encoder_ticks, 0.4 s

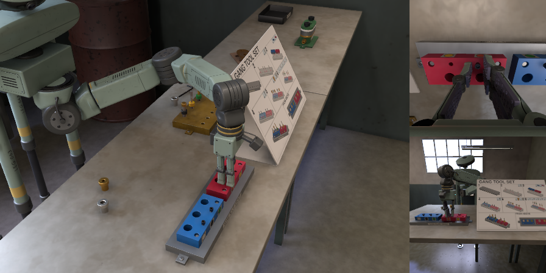R joints -44 106 82 85 74 99 -44, 775 -5 66, 0 0 -100, 0 -100 0, 20. Torso joints 570. Base. Camera 1067 -794 767, -34 75 -56, 91 41 -1
1544,3258,2978,3021,2890,3177,1551,20,570,0,0,2048

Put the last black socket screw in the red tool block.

1512,3282,2949,3049,2860,3196,1525,24,570,0,0,2048
